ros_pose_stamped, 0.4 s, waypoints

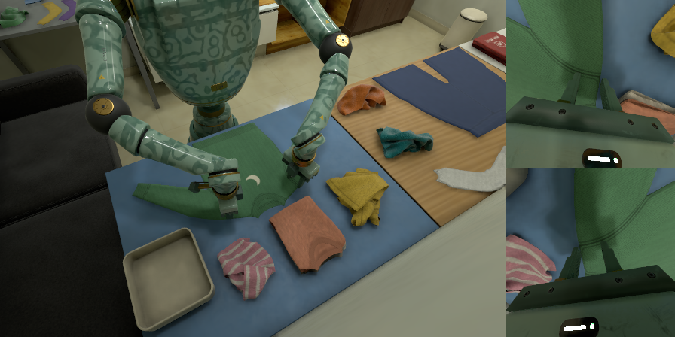R 519 -136 28, 0 0 -100, -97 25 -1, 38. L 519 111 27, 0 -1 -100, 97 26 0, 37. Base. Camera 843 -227 746, -49 26 -83, 45 89 2
right_pose: {position: {x: 0.5193, y: -0.1357, z: 0.0279}, orientation: {x: -0.611, y: 0.792, z: -0.003, w: 0.001}}
right_gripper: {position: 0.0380}
left_pose: {position: {x: 0.5185, y: 0.1115, z: 0.0265}, orientation: {x: 0.609, y: 0.793, z: -0.002, w: 0.001}}
left_gripper: {position: 0.0370}
base: {forward: 0.0000, left: 0.0000, turn_left: 0.000}

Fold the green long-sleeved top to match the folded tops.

right_pose: {position: {x: 0.5193, y: -0.1357, z: 0.0238}, orientation: {x: -0.612, y: 0.791, z: -0.003, w: 0.002}}
right_gripper: {position: 0.0350}
left_pose: {position: {x: 0.5189, y: 0.1115, z: 0.0230}, orientation: {x: 0.610, y: 0.793, z: -0.001, w: 0.003}}
base: {forward: -0.0001, left: 0.0001, turn_left: 0.000}
